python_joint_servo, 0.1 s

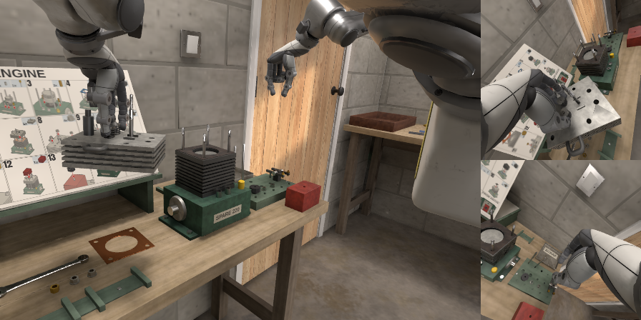R joints 101 82 -97 134 62 -64 84, 593 -245 352, 0 0 -100, 100 -1 0, 11, tips 15 31 134, 17 70 135, 7 47 80, -11 44 71. L joints 103 84 -108 127 80 -33 30, 594 255 302, 0 0 -100, -76 64 0, 39, tips 14 -22 134, 29 -78 136, 5 -76 136, -11 -47 60. Torso joints 691. Base. Camera 42 512 422, 64 -71 -29, -73 -68 6
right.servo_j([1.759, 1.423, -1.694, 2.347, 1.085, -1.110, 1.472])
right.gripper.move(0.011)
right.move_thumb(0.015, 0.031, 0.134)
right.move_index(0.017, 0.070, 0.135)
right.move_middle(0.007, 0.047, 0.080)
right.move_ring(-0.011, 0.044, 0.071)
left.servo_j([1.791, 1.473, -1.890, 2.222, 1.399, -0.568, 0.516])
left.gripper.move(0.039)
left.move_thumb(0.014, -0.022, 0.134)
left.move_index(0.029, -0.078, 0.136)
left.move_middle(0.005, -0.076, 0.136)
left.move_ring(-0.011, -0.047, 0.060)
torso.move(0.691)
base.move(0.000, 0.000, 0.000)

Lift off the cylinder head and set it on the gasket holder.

right.servo_j([1.761, 1.425, -1.694, 2.349, 1.086, -1.111, 1.472])
right.move_thumb(0.016, 0.031, 0.134)
left.servo_j([1.719, 1.539, -1.903, 2.278, 1.160, -0.593, 0.777])
left.gripper.move(0.024)
left.move_thumb(0.017, -0.061, 0.120)
left.move_index(0.023, -0.055, 0.129)
left.move_middle(0.006, -0.056, 0.127)
left.move_ring(-0.011, -0.046, 0.061)
